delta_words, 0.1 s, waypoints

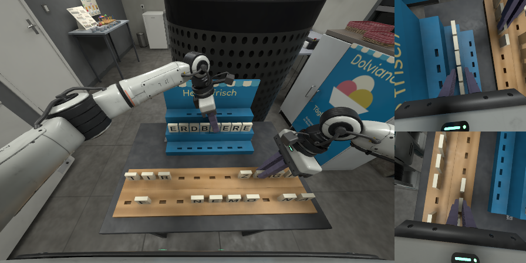R 231 448 206, -31 95 0, -2 0 100, 11. L 77 394 386, 31 95 1, 2 0 -100, 28. Base. Head 0 48. Camera 1352, 0 74 67, 100 0 0

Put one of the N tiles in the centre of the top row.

R up 17 cw 1 close 11 L left 4 up 45 near 15 tipaway 0 E496498
